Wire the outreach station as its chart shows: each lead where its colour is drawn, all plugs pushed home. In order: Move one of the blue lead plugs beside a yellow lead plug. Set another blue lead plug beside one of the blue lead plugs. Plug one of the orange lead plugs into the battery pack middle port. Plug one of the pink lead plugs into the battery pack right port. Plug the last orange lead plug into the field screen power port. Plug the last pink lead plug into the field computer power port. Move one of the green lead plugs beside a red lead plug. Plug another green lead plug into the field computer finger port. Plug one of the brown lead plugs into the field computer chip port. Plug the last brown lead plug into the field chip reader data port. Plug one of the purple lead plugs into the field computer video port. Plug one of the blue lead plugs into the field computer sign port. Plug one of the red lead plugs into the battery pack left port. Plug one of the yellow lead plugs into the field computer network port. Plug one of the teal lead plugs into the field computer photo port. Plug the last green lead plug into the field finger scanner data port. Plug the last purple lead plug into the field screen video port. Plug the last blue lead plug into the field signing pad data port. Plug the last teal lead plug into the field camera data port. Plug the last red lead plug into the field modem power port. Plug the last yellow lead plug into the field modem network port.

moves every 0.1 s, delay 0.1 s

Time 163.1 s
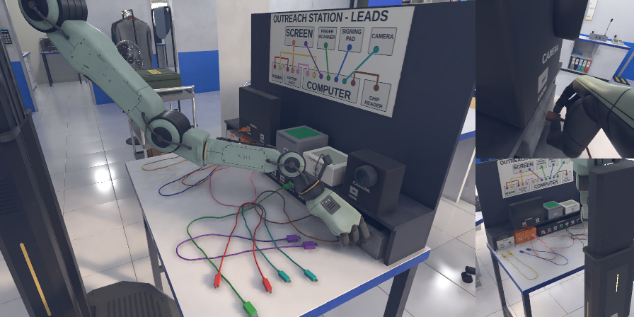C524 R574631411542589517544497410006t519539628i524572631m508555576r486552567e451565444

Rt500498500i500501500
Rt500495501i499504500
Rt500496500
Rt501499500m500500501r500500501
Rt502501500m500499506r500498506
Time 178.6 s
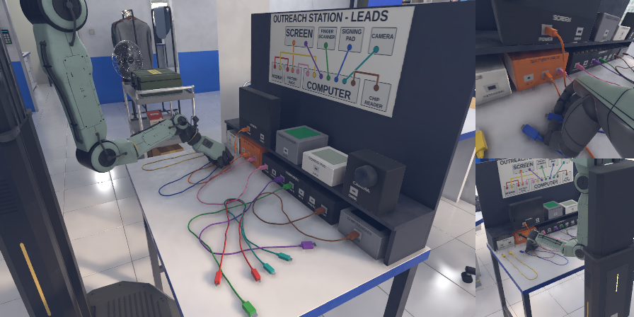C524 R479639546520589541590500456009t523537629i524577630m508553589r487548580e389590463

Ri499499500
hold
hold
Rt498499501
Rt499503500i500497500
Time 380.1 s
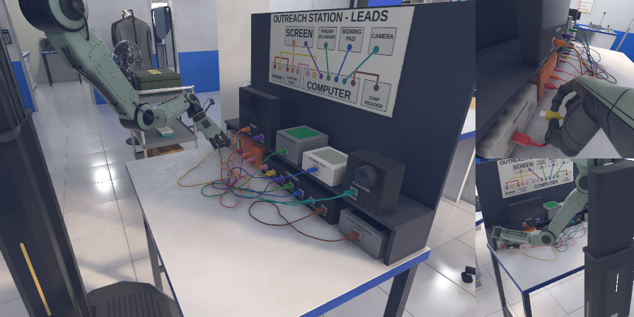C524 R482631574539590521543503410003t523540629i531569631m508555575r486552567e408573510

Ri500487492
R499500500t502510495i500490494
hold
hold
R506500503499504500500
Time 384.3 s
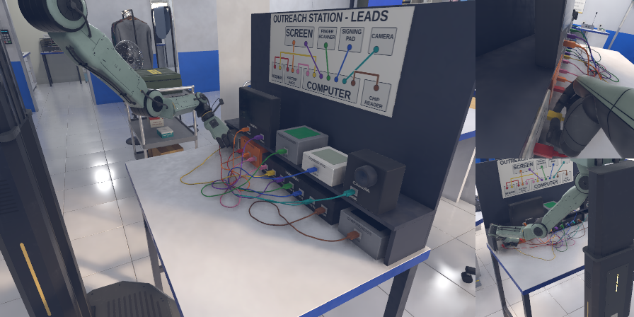C524 R490632577540590517536502407002t521541628i524570631m508554576r486552568e415564519

Rt506521488
R507499506
R507499506
R508498506t505521489
hold
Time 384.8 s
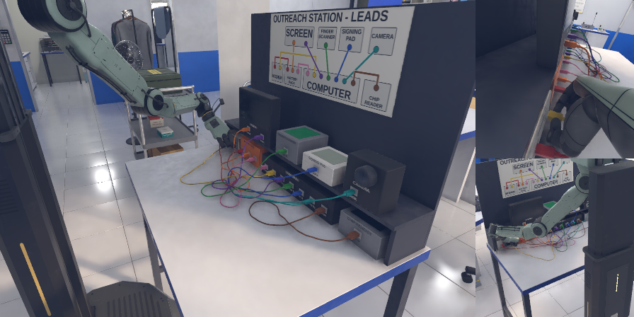C524 R490632578540590517536502407001t520541627i524570631m508554576r486552568e416563520

R508499506
R504499503
R501499501
R500499501
hold
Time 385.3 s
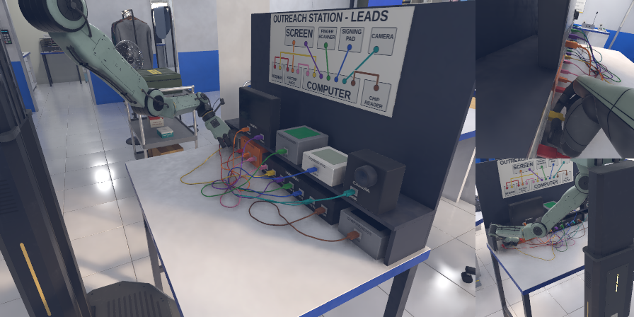C524 R491632578540590518536502407001t519542627i524570631m508554576r486552568e416563520

hold
R500500500t503511495i502488494
R499500499t500500499i500499500
R494500498501498500500t500499500i500501500
R489501496502496500500
R486502493502495499500t500499500i500501499
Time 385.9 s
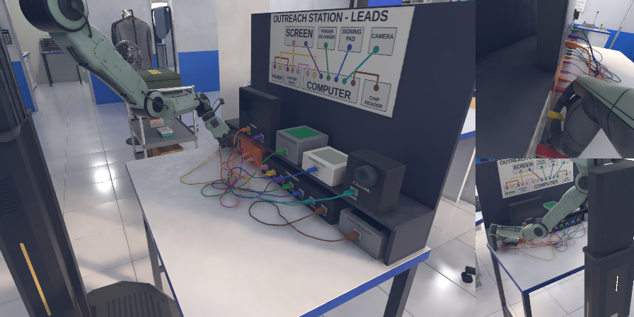C524 R491632578540590518537503407003t519540628i524571632m508554576r486552568e415565518

R486502493502495499500
R492501496t500498500i500501499
R498501499500499500500t501499500i500503500m500499504r500498503
Rt502499501i500502500m500499507r500497507
Rm500500507r500497508
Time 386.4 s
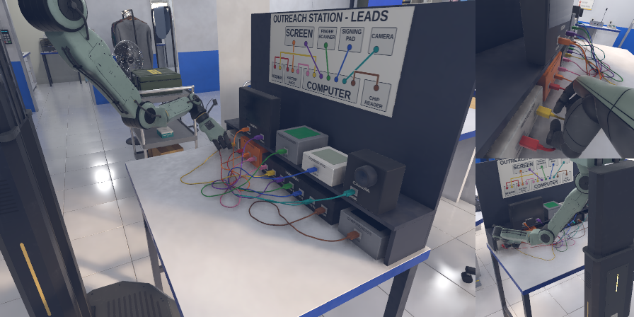C524 R485632576539589524544505410006t520539627i524574631m508554577r486552568e410572510

Rt502501501i500498500m500500510r500498509
Rt501505501i500495500
Rt501505500i500495500
Ri500495500
Rt500503500i500495500
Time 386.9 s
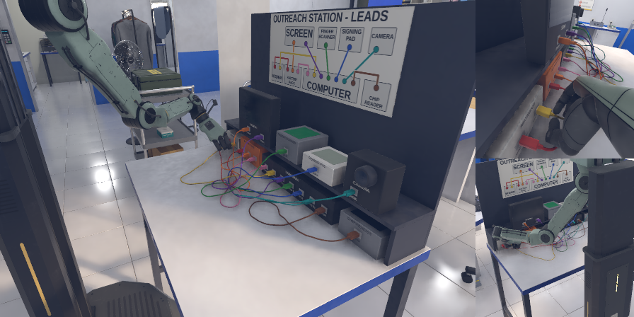C524 R485632576539589524544505410001t522542629i524571631m508553589r486548579e410572510

Ri501495500
Rt500503500i500500499
Rt500504500i500501499
Rt500504500
Rt500504500
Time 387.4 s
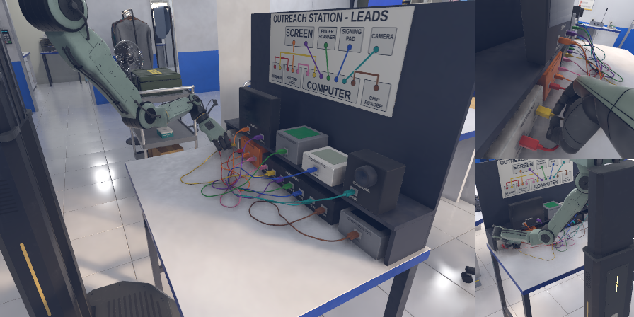C524 R485632575539589524544505410000t522546629i525568631m508553590r486548580e410572510

R501500500t500500499
R502498500t501506496i501493497m500500498r500500498
R502497501t502511494i502488494m500499496r500500496
R503497502
R503498503t502512493i502488493m500500496r500500496
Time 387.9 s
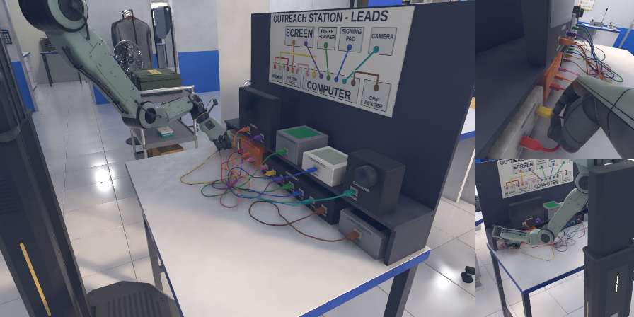C524 R485632576539589524544505410000t522548628i525567630m508553588r486548578e410572511

R504498503t503514492i503486492m500500496r500500497
R504498503t503516490i503484490m500500496r500500497
R505498504t504518489i504482489m500500496r500501497
R506498505t504520487i504480487m500500496r500501497
R507498505t505521486i504479486m500500496r500501497
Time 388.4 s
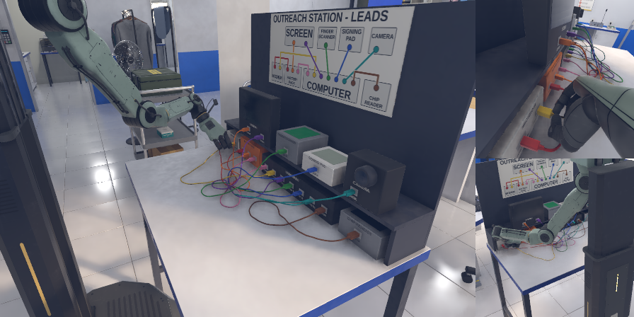C524 R485632576539589524544505410000t521550628i525567630m508552581r486549572e410572511

Rm500500497r500501497
R504498502m500501497
R501498500r500501498
R501499500
Rt505520488i504481488m500501500r500502499
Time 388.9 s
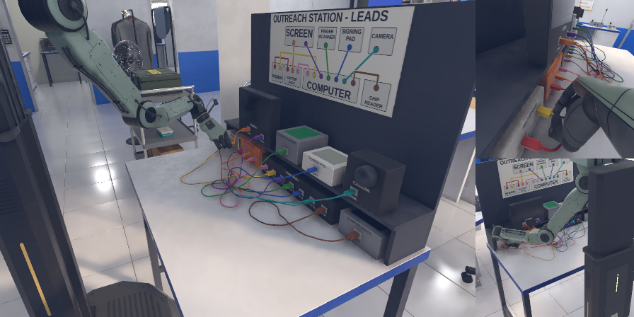C524 R486632576539589524544505410000t521550627i525566630m508553576r486550568e410572511

Rt504517490i503483490r500501500
Rt504515492i503486492m500500501r500500501
R502499501501500500500t503513492i502487492m500500502
R501498500502500501500t503508495i501492495m500499504r500499504
R501498500503500501500t502496499i500502499m500500507r500499506
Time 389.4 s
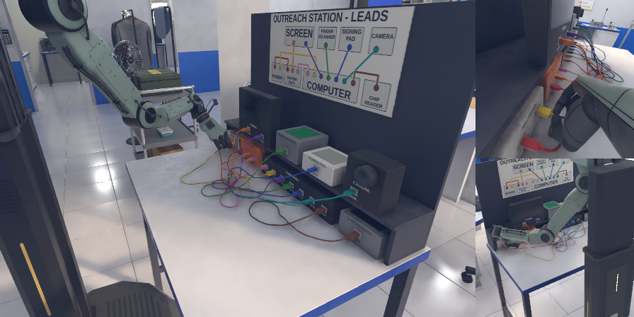C524 R486632576539589524544505410000t521550628i525566630m508554576r486551568e410572510

R501498501503500501500t500489501i497508500m500500507r500500508
R500497500503500501500t501487502i498510501m499500507r500499507
R496489497t500490501m499499506r500499505
R491480495500499500500t500497500i499503500r500498503
R481476491498495500500m500500502
